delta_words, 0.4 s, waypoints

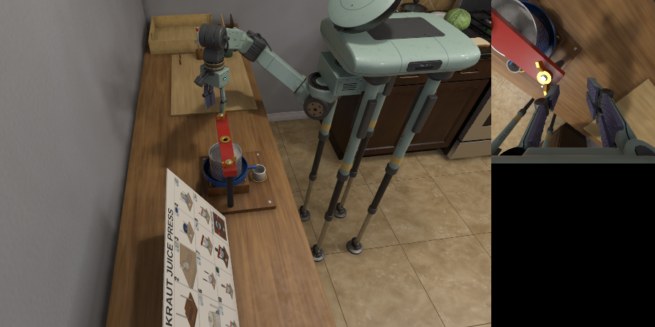R -95 670 949, -1 100 -1, -79 0 62, 47. Base. Camera 907, 1 71 70, 100 -1 0

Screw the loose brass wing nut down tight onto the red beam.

R right 21 near 37 tipaway 1 ccw 2 open 1 B500500500
